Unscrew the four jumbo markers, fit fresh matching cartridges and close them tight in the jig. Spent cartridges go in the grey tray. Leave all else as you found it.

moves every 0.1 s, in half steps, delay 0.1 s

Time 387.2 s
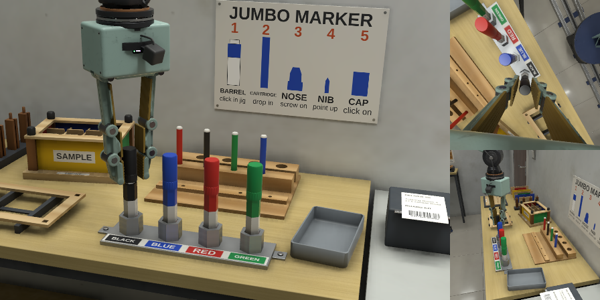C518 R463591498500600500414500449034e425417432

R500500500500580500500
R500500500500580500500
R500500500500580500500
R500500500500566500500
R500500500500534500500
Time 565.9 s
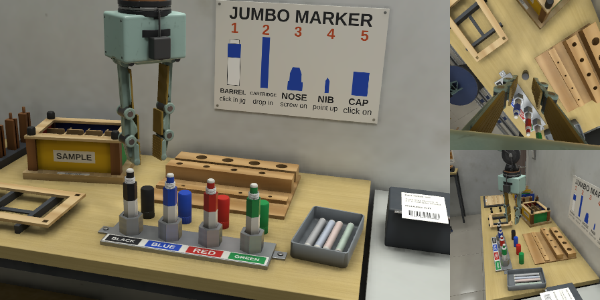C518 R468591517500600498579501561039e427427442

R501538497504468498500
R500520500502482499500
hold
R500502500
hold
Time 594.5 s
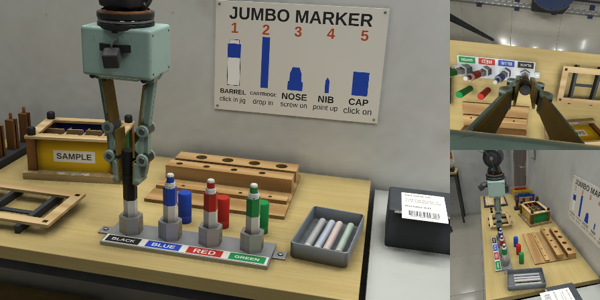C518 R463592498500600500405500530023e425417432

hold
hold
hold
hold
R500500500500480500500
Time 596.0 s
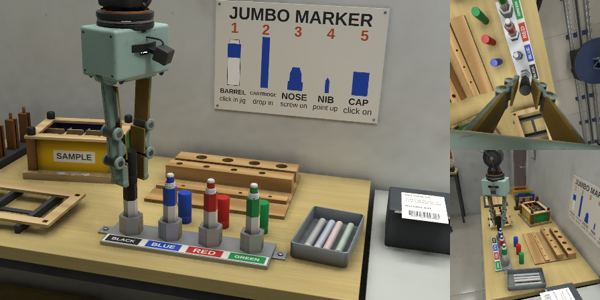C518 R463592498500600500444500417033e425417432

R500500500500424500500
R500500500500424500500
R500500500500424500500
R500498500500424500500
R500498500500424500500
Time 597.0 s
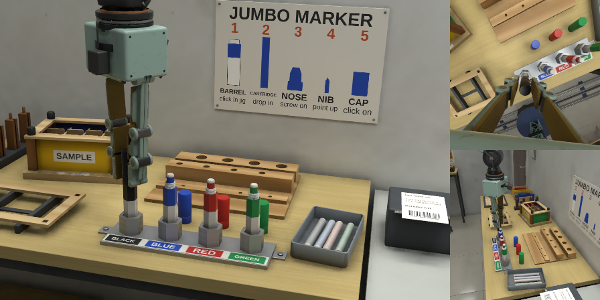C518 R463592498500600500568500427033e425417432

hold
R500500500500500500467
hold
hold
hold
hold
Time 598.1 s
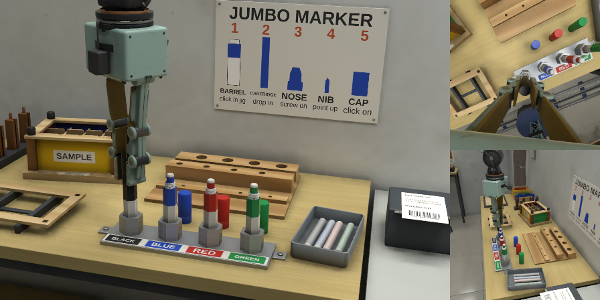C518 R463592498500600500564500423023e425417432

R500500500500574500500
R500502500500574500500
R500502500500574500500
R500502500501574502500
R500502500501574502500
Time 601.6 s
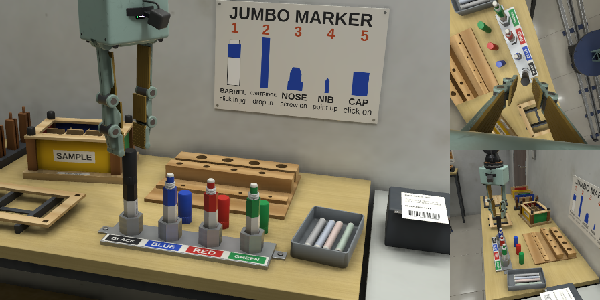C518 R463577498501600501435501424040e421410424

R549488533498430501500
R562502539498428501500
R563506541500426500500
R558512537502424499500
R551522532502422499500
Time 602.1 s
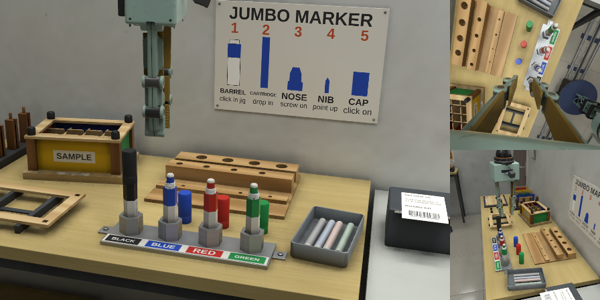C518 R476572506499600499498499400040e427415428

R538538525501422497500
R527552517503422496500
R514566509504422498500
R505576502502422499500
R501578502504426498500
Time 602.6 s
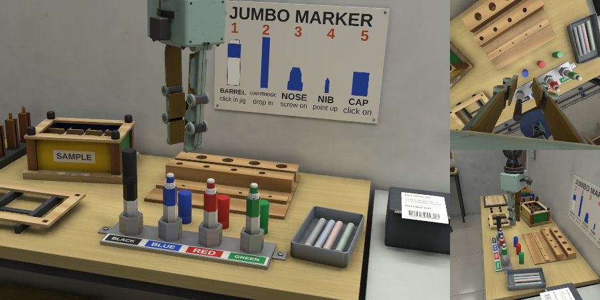C518 R486583512499600499567500425040e435426436

R500570500504434498500
R499550498501450497500
R499534498501468497500
R498516501502484499500
hold
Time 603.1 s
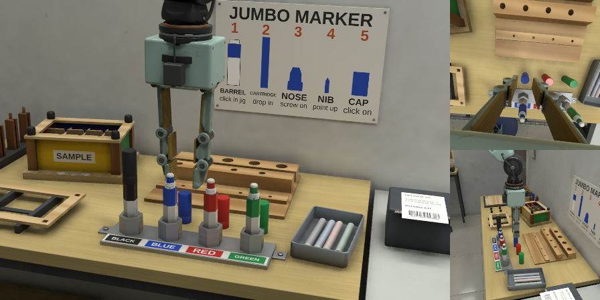C518 R486600512500600500596500471040e439434441

R500500500
R500498500500500500500
R500500500
R500502500
R500522500
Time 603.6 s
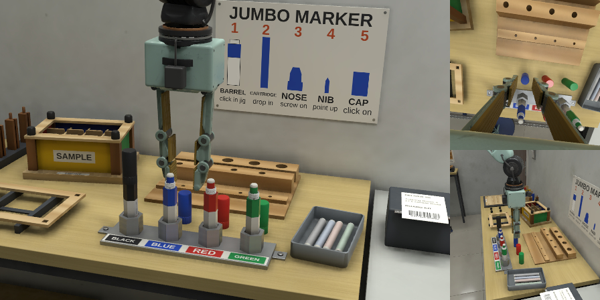C518 R486600512500600500596500473040e439434442

R500546500
R500564500
R500566500
R500552500
R500536500
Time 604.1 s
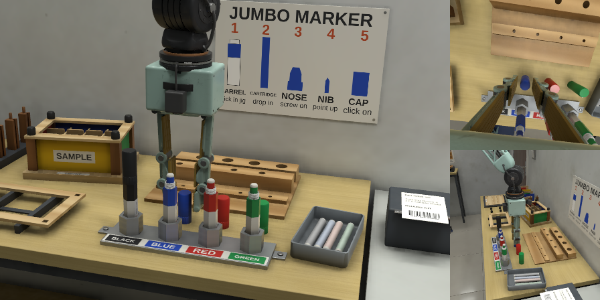C518 R486612512499600500596500473040e442441446

R499516498
hold
hold
hold
R500500500500500500460
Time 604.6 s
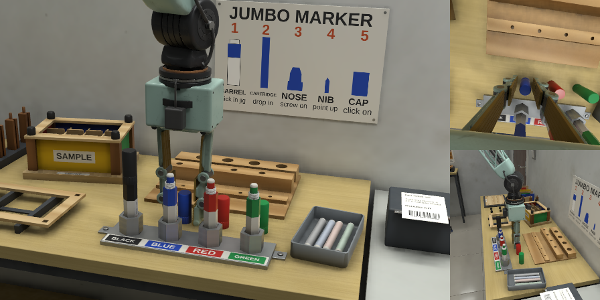C518 R486617512500600500596500473040e443444448

hold
hold
hold
hold
hold
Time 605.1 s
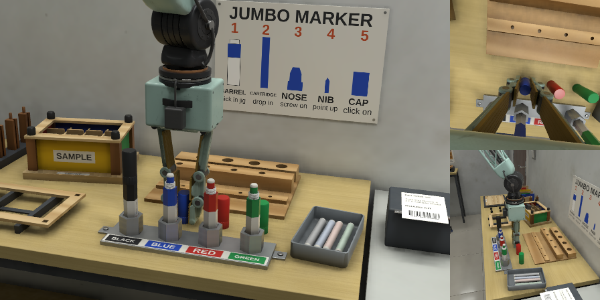C518 R486617512500600500596500473024e443444448

R501498502500498500500
R501486502500482500500
R500470500500460500500
R499452498500440500500
R500444500500428500500
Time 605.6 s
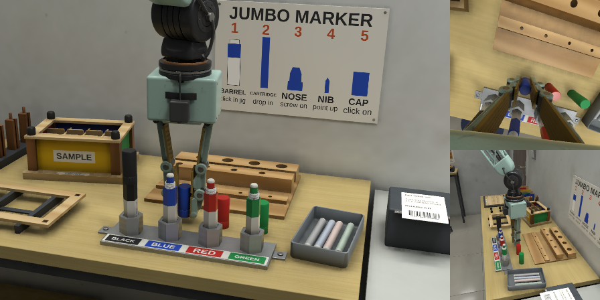C518 R486613512500600500600500494023e442442447

R500440500500424500500
R500440500498422501500
R500440500498422501500
R500440500498422501500
R501442497500422500500
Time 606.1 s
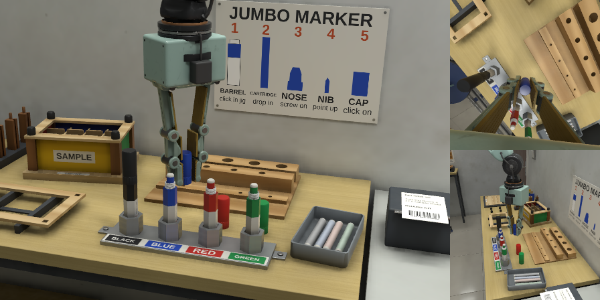C518 R486596512500600500578500563023e438432441

R499446494500422500500
R498454488498422501500
R494462480498422501500
R491472471498422501500
R490478460500420500500
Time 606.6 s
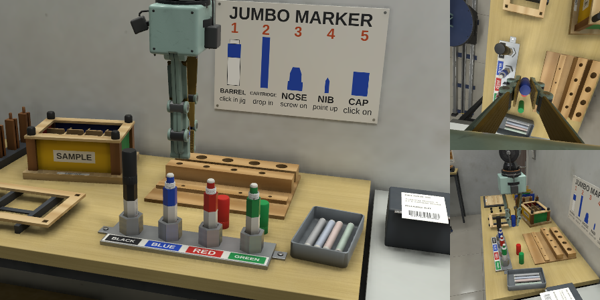C518 R485584509500600500514500599023e435424434

R489488454500420500500
R486494449498422501500
R485500451498432501500
R489504458498442501500
R492514472496460502500
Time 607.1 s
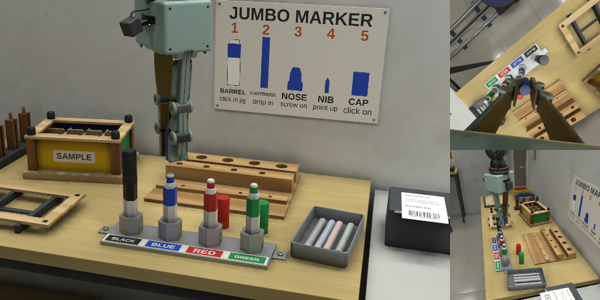C518 R481581496500600501446499584023e432416426

R497522486496476500500
R500516496497490499500
R499506498500498500500
R500500500
hold
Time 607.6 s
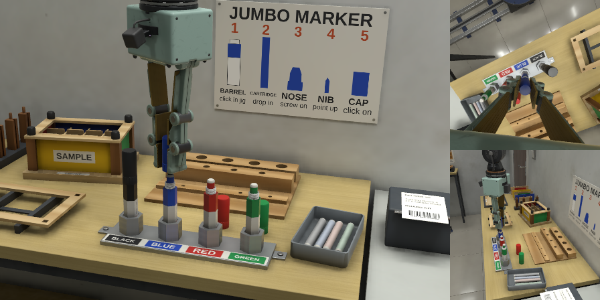C518 R481585493500600500433500575023e433416426

hold
R500506500
R500512500
R500518500
R500520500
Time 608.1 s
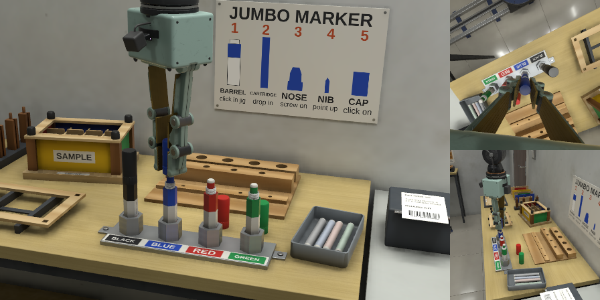C518 R481586493500600500433500575023e433417426

R500520500
R500516500
R500512500500508500500
R499510498500520500500
R499506498500544500500
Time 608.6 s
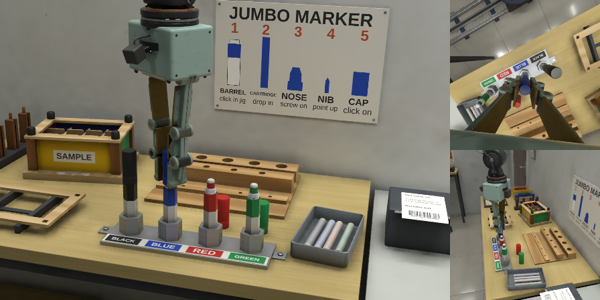C518 R481591493500600500437500578023e435419428

R500504500500566500500
R500504500500578500500
R500504500500580500500
R500504500500580500500
R500504500500580500500
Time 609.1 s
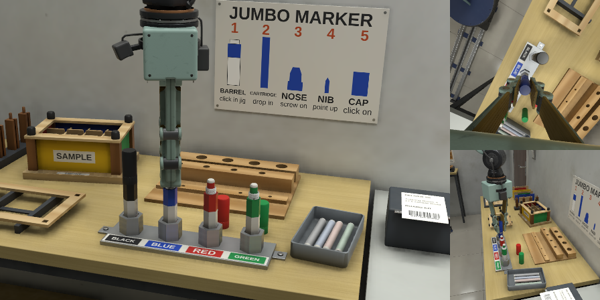C518 R481591493500600500497500600023e435419428

R500504500500580500500
R498504501500580500500
R498504501500580500500
R498504501500580500500
R500504500500580500500
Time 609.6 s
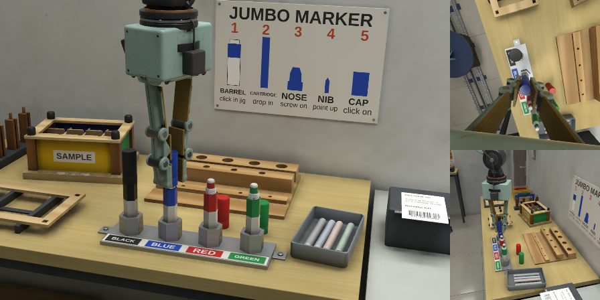C518 R481591493500600500566500575023e434419428

R500504500503580501500
R500504500503580501500
R498504501500580500500
R498504501500580500500
R498504501500580500500
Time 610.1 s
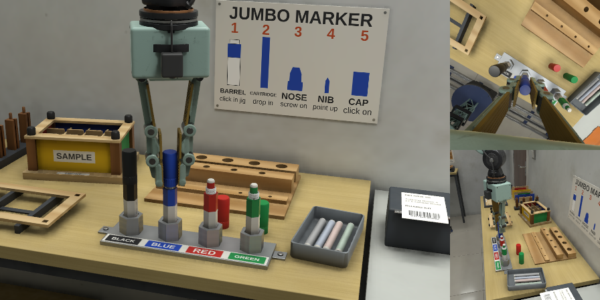C518 R481591493500600500600500509023e434419428

R500504500501580502500
R500504500501580502500
R498504501500580500500
R498504501500580500500
R498504501500580500500
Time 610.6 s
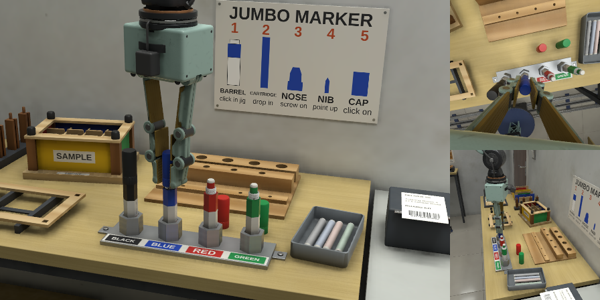C518 R480591493500600500578499438023e434419428

R500504500503580501500
R500504500503580501500
R500504500501580502500
R499504503500580500500
R499504503500580500500
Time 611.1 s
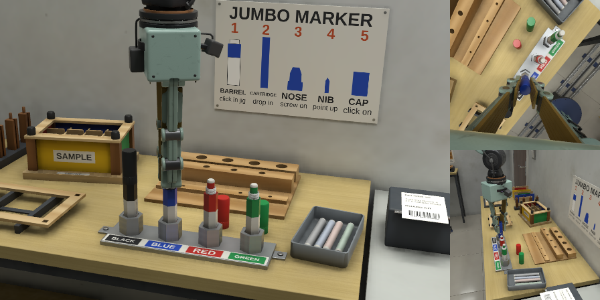C518 R481591493500600500514500401023e435419428

R500504500502580499500
R500504500502580499500
R500504500502580499500
R501504502500580500500
R500504500500580500500
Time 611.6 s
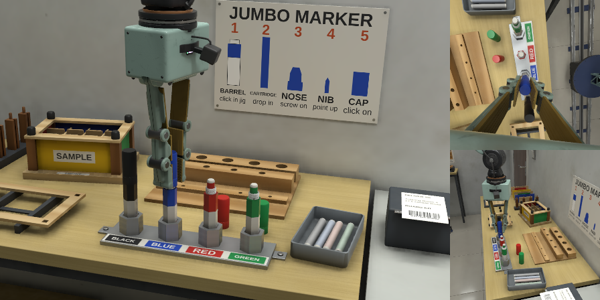C518 R480591493500600500442500419023e434419428

R500504500502580499500
R500504500502580499500
R500504500500580500500
R500504500500580500500
R500504500500580500500
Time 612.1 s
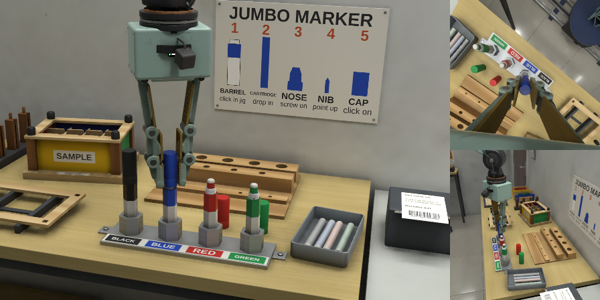C518 R481591493500600500402500481023e435419428

R500504500500580500500
R500504500500574500500
R498504501500546500500
R498504501500518500500
hold
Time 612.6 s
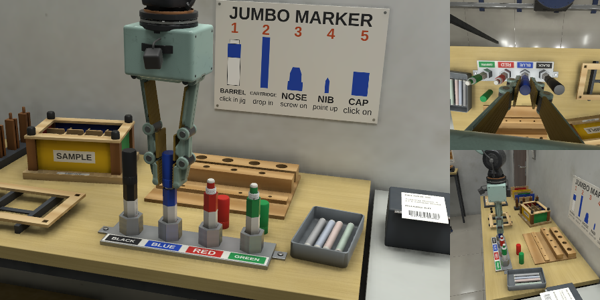C518 R481591493500600500408500538023e435419428

hold
R500500500
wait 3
R500500500500500500510
hold
hold
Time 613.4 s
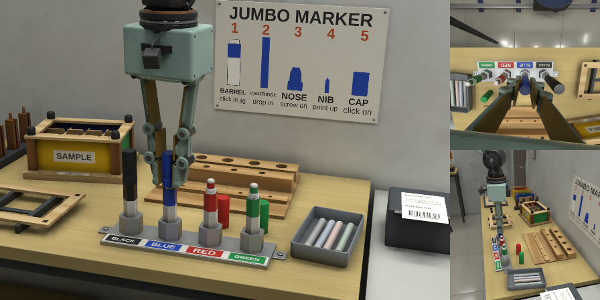C518 R480591493500600500408500539028e435419428

hold
R500500500500498500500
R500502500500474500500
R498504501500446500500
R498504501500430500500
R500500500500424500500
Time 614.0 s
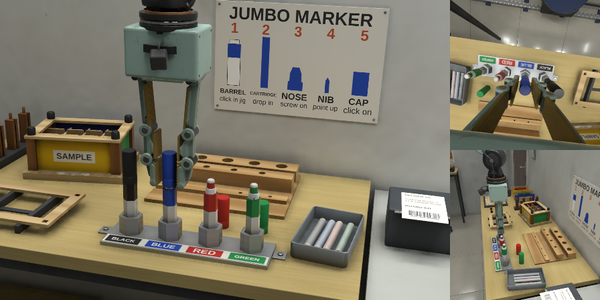C518 R480592493500600500402500519034e435419429

R500500500500420500500
R500500500500420500500
R500500500500420500500
R500500500500420500500
R500500500500420500500
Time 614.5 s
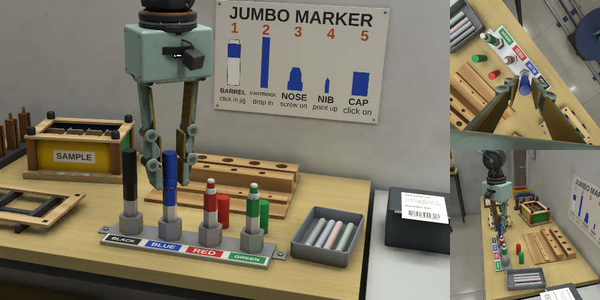C518 R480592493500600500415500447034e435419429

R500500500500420500500
R500498500500418500500
R500500500500418500500
R500500500500420500500
R500500500500420500500
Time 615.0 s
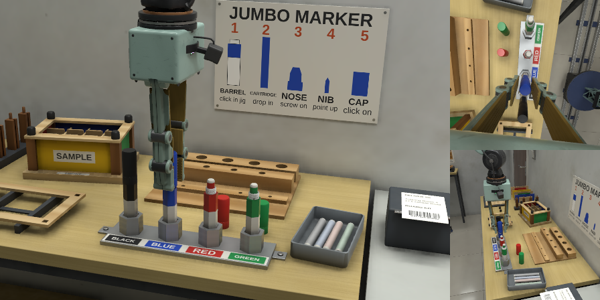C518 R480592493500600500476500403034e434419429

R500500500500420500500
R500500500500420500500
R500500500500420500500
R500498500500420500500
R500500500500420500500
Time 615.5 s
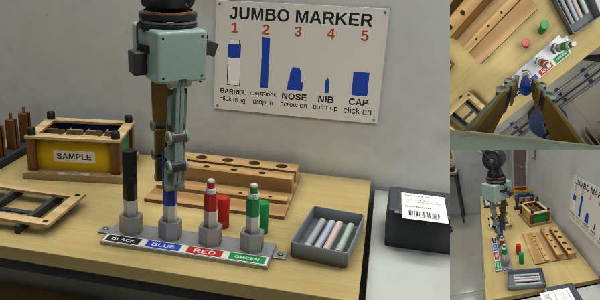C518 R480592493500600500551500414034e435419428

R500500500500420500500
R500500500500420500500
R502500499500420500500
R502500499500420500500
R500500500499418498500
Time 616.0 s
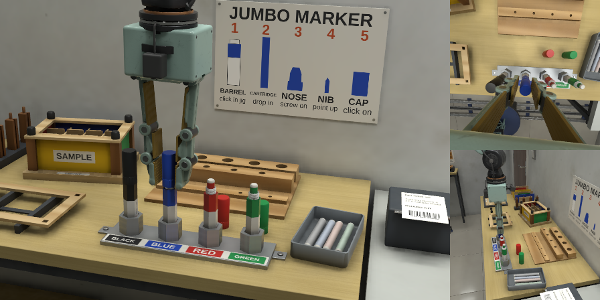C518 R480591493500600500596500473034e435419428

R500500500499420498500
R498500501500420500500
R500500500500420500500
R500498500500420500500
R500498500500420500500
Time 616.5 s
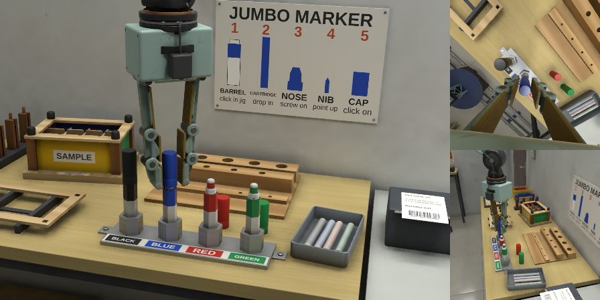C518 R480592493500600500588500548034e434419429

R500500500500420500500
R500500500500420500500
R500500500500420500500
R500500500500420500500
R500500500500418500500
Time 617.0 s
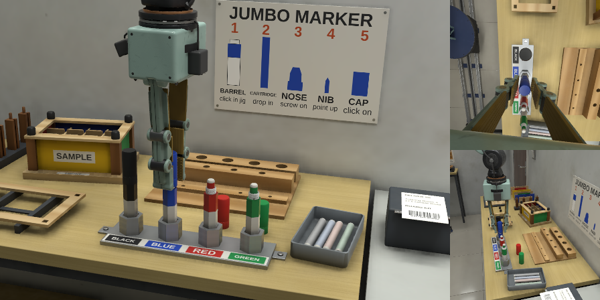C518 R480591493500600500529500596034e434419428

R500500500500418500500
R500500500500420500500
R500500500500420500500
R500500500500422500500
R500500500500444500500
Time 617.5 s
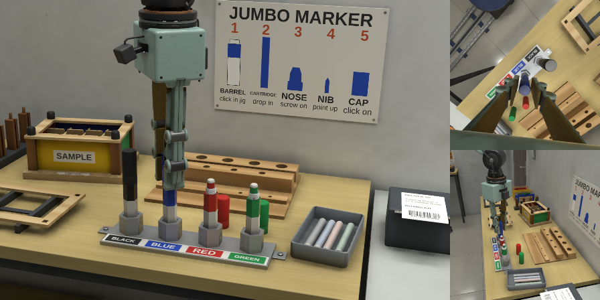C518 R480591493500600500454500589034e434419428

hold
hold
R500500500500500500466
hold
hold
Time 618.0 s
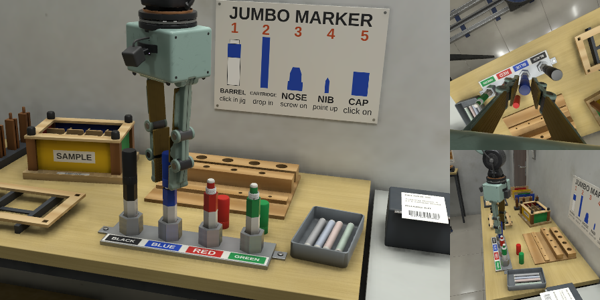C518 R480591493500600500433500574034e434419428

hold
hold
hold
R500500500500502500500
R500500500500526500500
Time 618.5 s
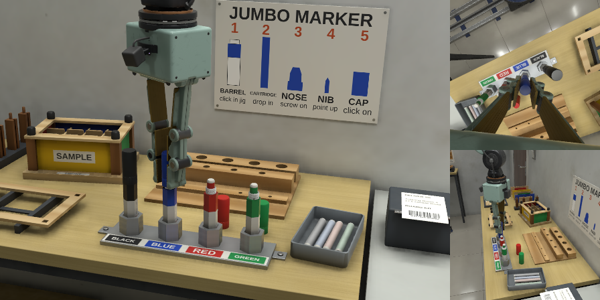C518 R480591493500600500433500574024e434419428

R500500500500558500500
R500500500500576500500
R500500500500580500500
R500500500500580500500
R500500500500580500500
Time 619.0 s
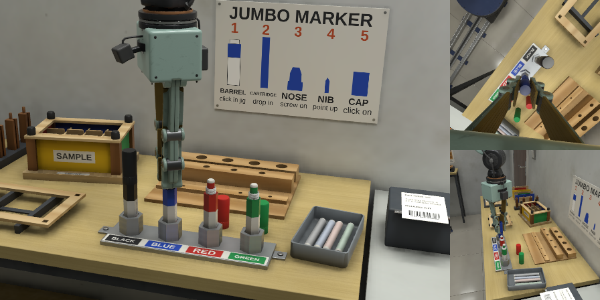C518 R480591493500600500479500598023e434419428

R500500500501580502500
R500500500501580502500
R500500500500582500500
R498500501498582501500
R498500501500580500500
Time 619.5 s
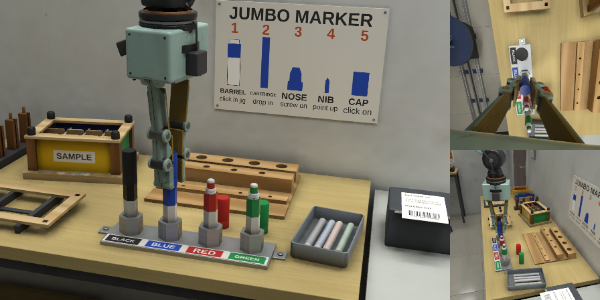C518 R480591493500600500553500585023e434419428

R500500500501580502500
R500500500501580502500
R500500500501580502500
R498500501501580502500
R498500501501580502500
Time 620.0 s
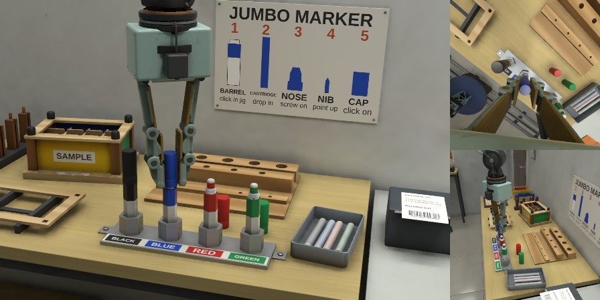C518 R481591493501600500597499524023e434419428

R500500500501580502500
R500500500501580502500
R500500500501582502500
R498500501501582502500
R498500501501580502500
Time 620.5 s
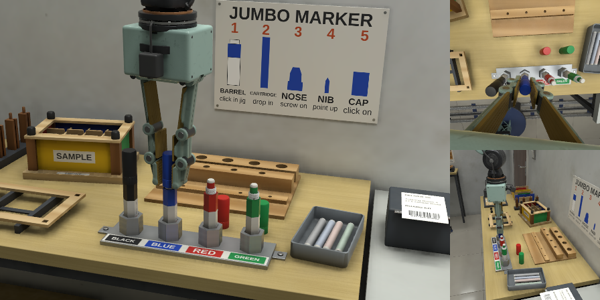C518 R481592493501600500586499449023e434419429

R498500501501580502500
R498500501501580502500
R498500501501580502500
R500500500503580501500
R500502500503580501500
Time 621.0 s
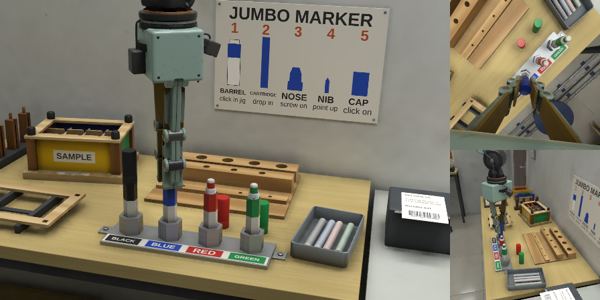C518 R481592493500600499526499403023e434420429

R498502501503580501500
R498502501501580502500
R498502501501580502500
R500502500502580499500
R500502500502582499500
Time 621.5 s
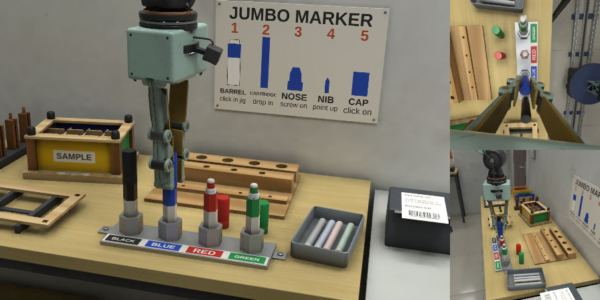C518 R480592493500600499452500412023e435420429

R500502500501580502500
R501502502501580502500
R498502501500580500500
R498502501500580500500
R500502500500580500500
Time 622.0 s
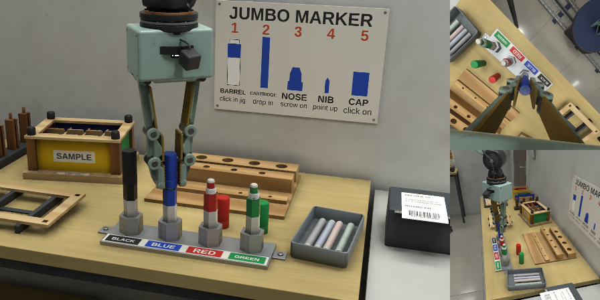C518 R480592493500600500404500471023e435420429

R500502500500582500500
R500502500500578500500
R500502500500548500500
R500502500500518500500
hold
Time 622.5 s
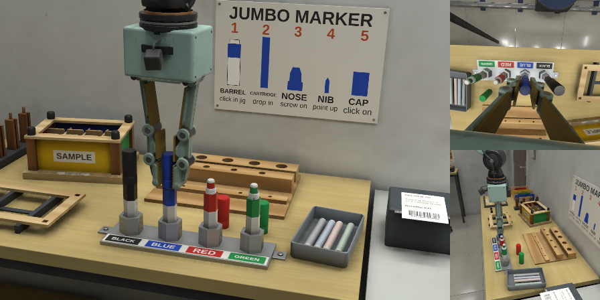C518 R480592493500600500407500537023e435420429

hold
R500502500500498500510
R500502500500498500509
hold
hold
R500500500500496500500
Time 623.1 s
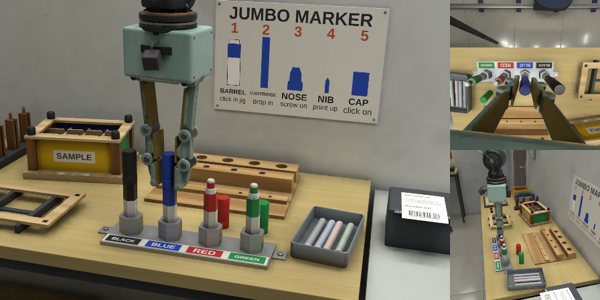C518 R480592493500600500408500539033e435420429

R500498500500468500500
R500498500500436500500
R500500500500422500500
R500500500500420500500
R500500500500420500500
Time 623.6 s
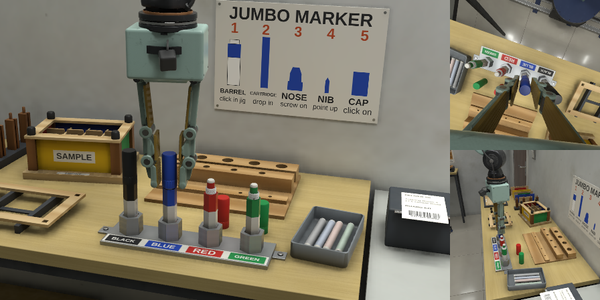C518 R480592493500600500400500500033e435420429

R500500500500420500500
R500500500500420500500
R500500500500418500500
R500500500500418500500
R500500500500420500500
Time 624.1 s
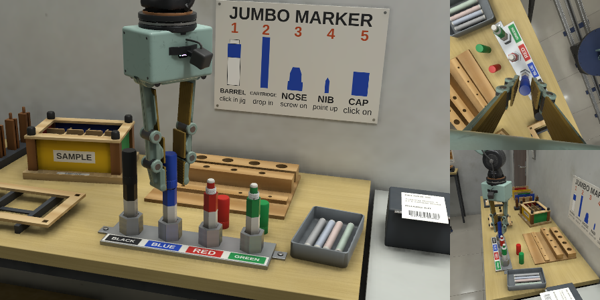C518 R480592493500600500428500430033e434419429

R500500500500420500500
R500500500500420500500
R500500500498420501500
R500500500498420501500
R500500500500420500500
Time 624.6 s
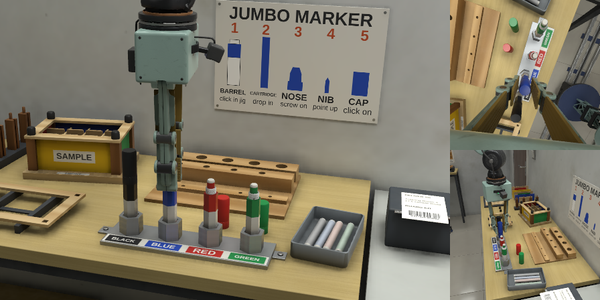C518 R480592493500600500498500400033e435420429

R500500500500420500500
R500500500500420500500
R500500500500420500500
R500500500500420500500
R500500500500420500500
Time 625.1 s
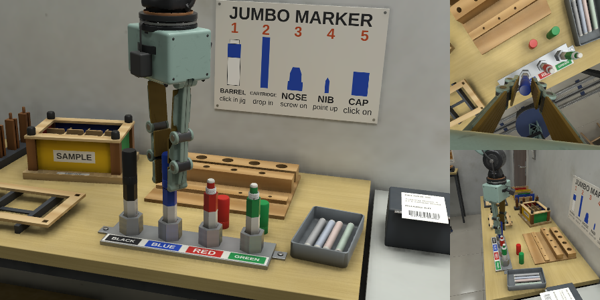C518 R480592493500600500568500427033e435420429

R500500500500420500500
R500500500500420500500
R500500500500418500500
R500500500500420500500
R500500500500420500500
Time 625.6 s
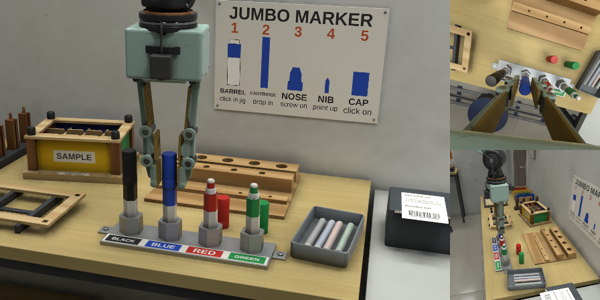C518 R480592493500600500600500495033e435420429

R500500500500420500500
R500500500500420500500
R500500500500420500500
R500500500500420500500
R500500500500420500500
